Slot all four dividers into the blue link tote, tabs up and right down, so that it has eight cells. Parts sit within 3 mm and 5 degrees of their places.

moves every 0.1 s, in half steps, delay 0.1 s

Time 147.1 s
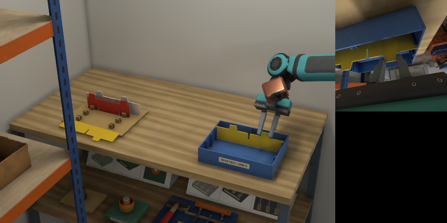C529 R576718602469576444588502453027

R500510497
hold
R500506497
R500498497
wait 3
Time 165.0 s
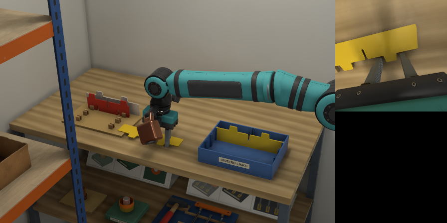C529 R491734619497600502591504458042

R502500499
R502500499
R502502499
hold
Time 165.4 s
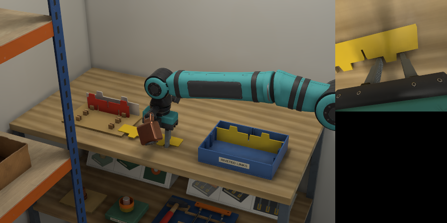C529 R490734619497600502591504458042

hold
R502498499
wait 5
R503498500500500500460
R501498502500500500460
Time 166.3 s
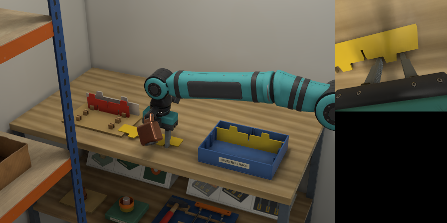C529 R491735618497600502591504458041

R501498502500500500468
hold
R502494499
R502488499
R502480499
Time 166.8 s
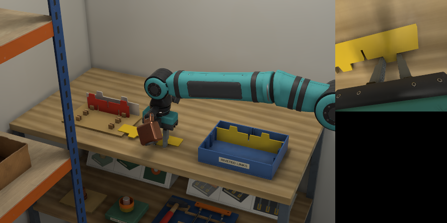C529 R490735619497600502591504458027

R503476500
R504476502
hold
R503490500
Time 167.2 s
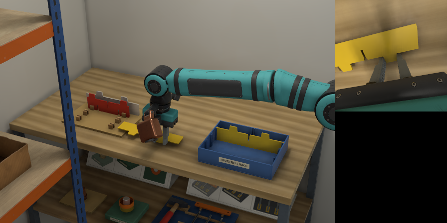C529 R491732619497600502591504458027

hold
hold
hold
R502498499501500502508
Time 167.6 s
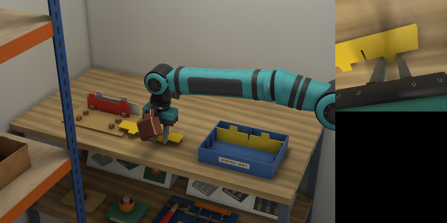C529 R491731619497600502591504458027

hold
hold
R502496499
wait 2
R503496500500500500509
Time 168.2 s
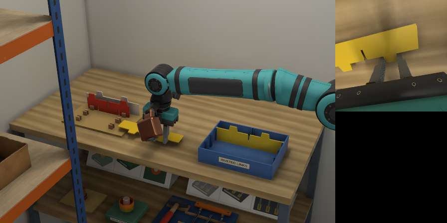C529 R491731619496600503591504458028

hold
hold
R502498499
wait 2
R503490500
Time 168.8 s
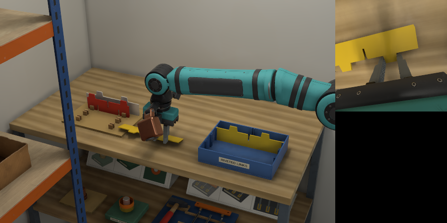C529 R491731619497600503591504458028

R505482504
R506474508
R507474510
R508474511
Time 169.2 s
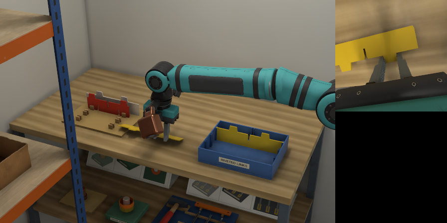C529 R491728620497600503591504458028

R510476513
R510476513
R508480514
R507486510
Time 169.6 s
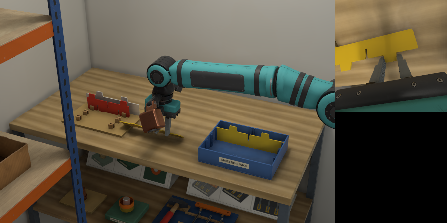C529 R493725622496600503591504458028

hold
hold
hold
hold
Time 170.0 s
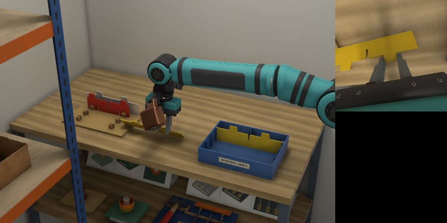C529 R493724623497600503591504458028

R502496499500500500490
hold
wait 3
R502484499
R502468499
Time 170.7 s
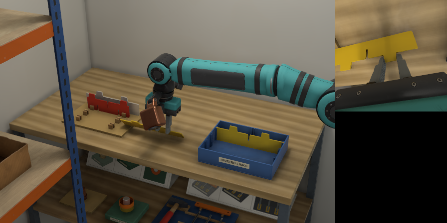C529 R493724623497600502591504458027

R503436498
R509410496
R525392486497500500500
R546390475492500503500
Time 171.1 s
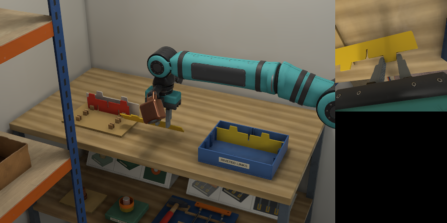C529 R493716623497600502591504458027

R573412457483502508500
R598438444476502511500
R614466432467502513500
R621484428461502515500
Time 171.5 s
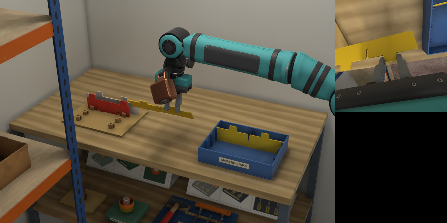C529 R503700617493600495590504457027

R625492426458502517500
R626494425456502518500
R626494425459502519500
R626494425459502519500
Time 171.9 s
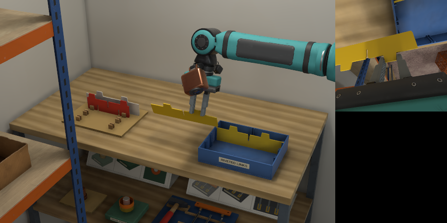C529 R524698605484595473590503456027

R626492425459502519500
R627492426460502517500
R624496429468502514500
R618502434476500511500
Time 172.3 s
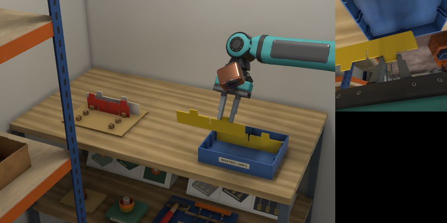C529 R545698592473583452589502454027

R599514445485500506500
R577526459
R548530474
R525528486
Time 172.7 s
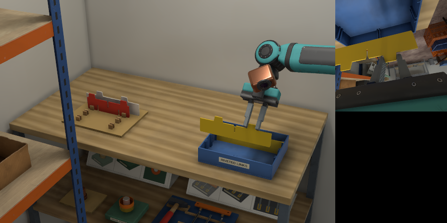C529 R562699583468576443588502453027

R511518494
hold
hold
hold
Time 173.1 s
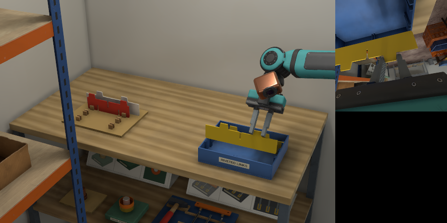C529 R565704581469576442589501454027

hold
R503502500
R501506502
R501510502
R502512499
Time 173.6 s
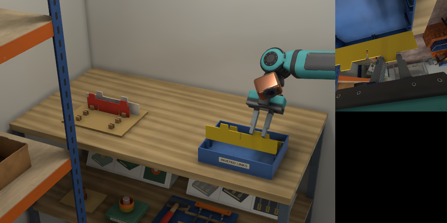C529 R565704582469576443589501454027

R502512499
R502512499
R502512499
R502514499
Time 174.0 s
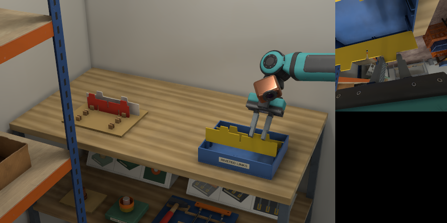C529 R565707582469576443589501454027

R502512499
R502512499
R502512499
R502512499
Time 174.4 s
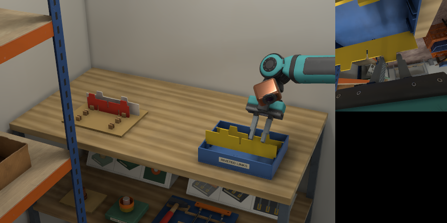C529 R565709582469576443589501454027

R502512499
R502512499
R502514499
R502514499
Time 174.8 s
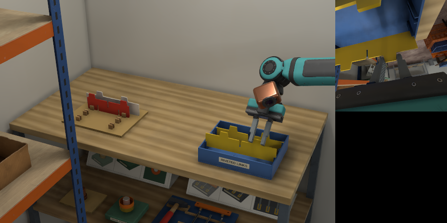C529 R565712582469576442589501454027

R502512499
R502512499
R502512499
R502512499
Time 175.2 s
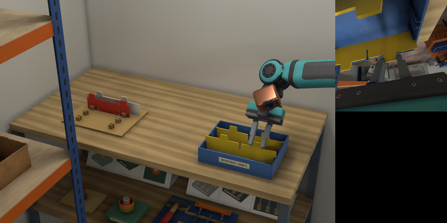C529 R565714582469576443589501453027

R502512499
R503512498
R503512498
R502512499
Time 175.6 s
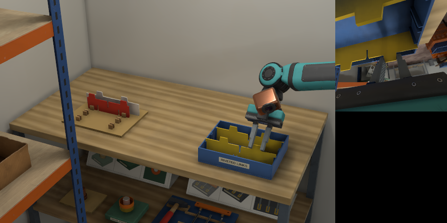C529 R566717582469576443589501454027

R502512499
R502512499
R502508499
hold
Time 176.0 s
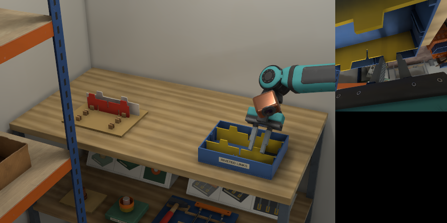C529 R566719582469575442588501453027

hold
R502498499
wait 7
R502498499500500500511
hold
hold
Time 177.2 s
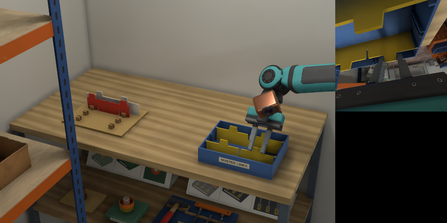C529 R566719582469576443588501453038

hold
R502496499
R502484499
R501470502
R493448508
R478432517500502500500
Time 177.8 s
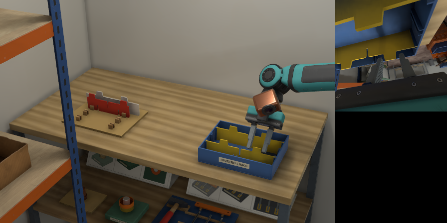C529 R566717582469576442588501453038

R449432536498506501500
R422444556498514501500
R401466572497524502500
R394482578495534504480
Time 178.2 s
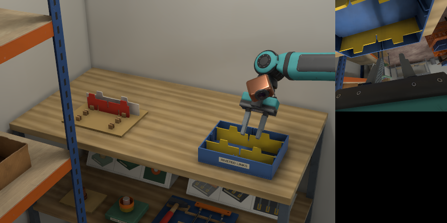C529 R557706589466575444586501449038

R397492573494542505500
R405494570493548508500
R409496566493550508500
R412496566494550509500
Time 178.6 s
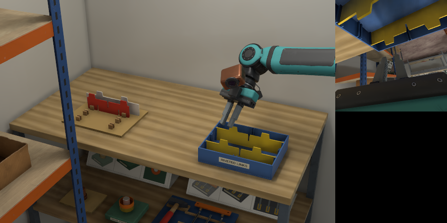C529 R541705600454573449574500433018

R412496566496550508500
R412496566497550510500
R412496566497550510500
R413496568497550510500
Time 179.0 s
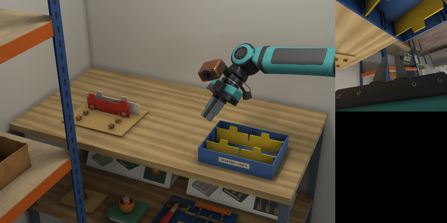C529 R526704611439570462553500415018

R413496568497550510500
R415496567497550510500
R415496567498550511500
R416496568500550510500
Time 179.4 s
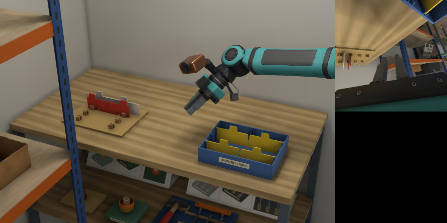C529 R510704624427565482523500403018

R417496570501550512500
R417496570503550510500
R417496570503550510500
R417496570503550510500
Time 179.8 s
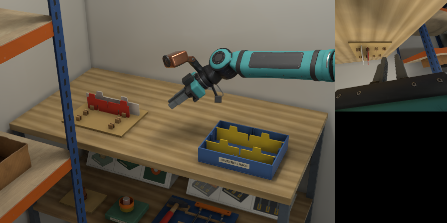C529 R498704635421562501499500400018

R414496572503550510500
R411498575503548510500
R406502578504542509500
R405508577503534508500
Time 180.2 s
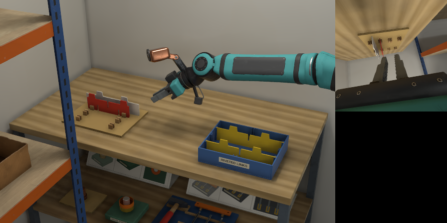C529 R482704649423558526468499405018

R413516568504524505500
R429518556504516505500
R449514539
R467510523
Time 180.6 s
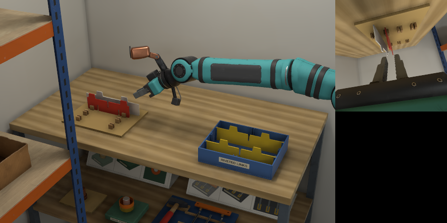C529 R469706659425556536456500410018

R483504510
hold
hold
hold
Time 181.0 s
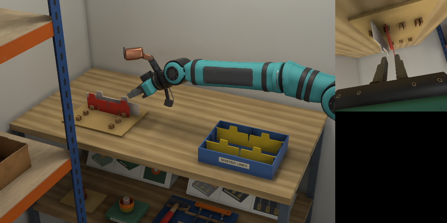C529 R464708663425555538455500411018

R494506502
R484516505
R471532512
R459544516
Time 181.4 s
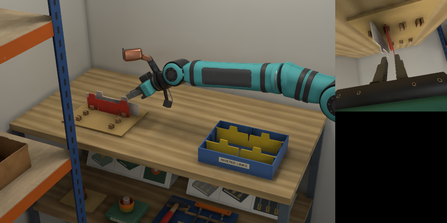C529 R463710663425555538455500411018

R459546519
R464542515
R474528512
R485518506
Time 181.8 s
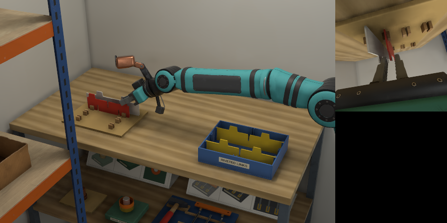C529 R455718667425555538455500411018

hold
R497500500
hold
R502496499500500500482
R502496499
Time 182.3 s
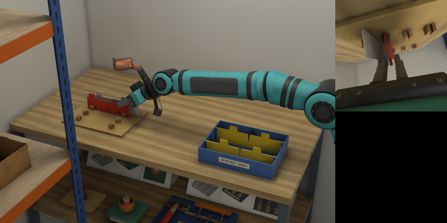C529 R454719667425555538455500411018

R502496499
hold
hold
hold
R502484499
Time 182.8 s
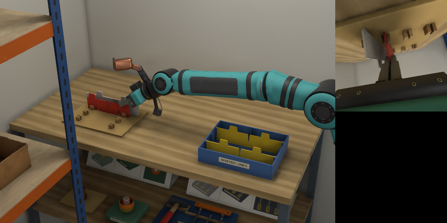C529 R454719667425555538455500411002

R502470499
R502440499
R505414496
R513396488
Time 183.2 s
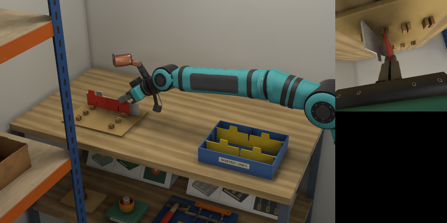C529 R454714667425555538455500411002

R526394475
R549408455500506500500
R571430439500514500500
R587454429500522500500
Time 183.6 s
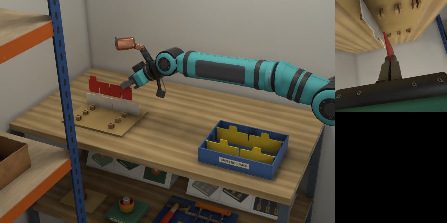C529 R459698663426555539453500412002

R590474430500530500500
R582490436500536500500
R575496440500538500500
R575498443502542499500
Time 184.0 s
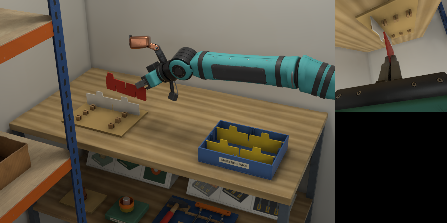C529 R473694652433555551439499421002

R578498441500544497500
R581498441500548497500
R583498440500548500500
R584496439500550500500
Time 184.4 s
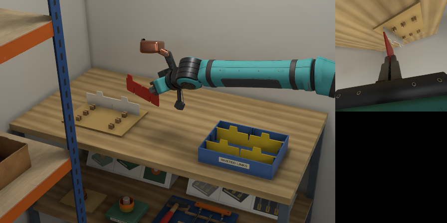C529 R488694641451555568419500441002

R586496438500550500500
R586496435500550497500
R587498436500550497500
R589498435500550497500
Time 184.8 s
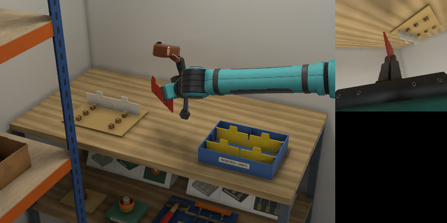C529 R500694631469555578407499463002

R588498434499550498500
R588498434499550498500
R587500432499550498500
R587500432500550497500
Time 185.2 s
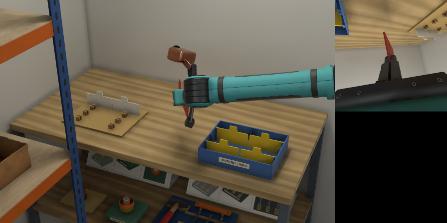C529 R515694621491555583400499490002

R588498431500550497500
R588498431499548498500
R589498428499548498500
R596500422499548498500
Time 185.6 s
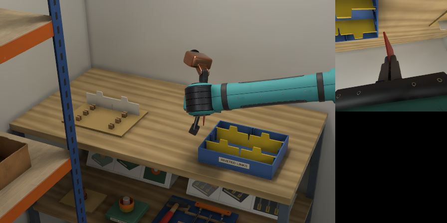C529 R531694608517554582402499521002

R600504414499546498500
R602512413499536498500
R596526418498526497500
R575542436
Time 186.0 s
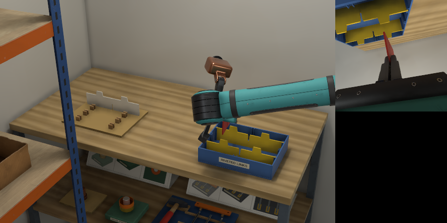C529 R545695595533554577408499540002

R550552457
R528550477
R513538490497502500500
hold
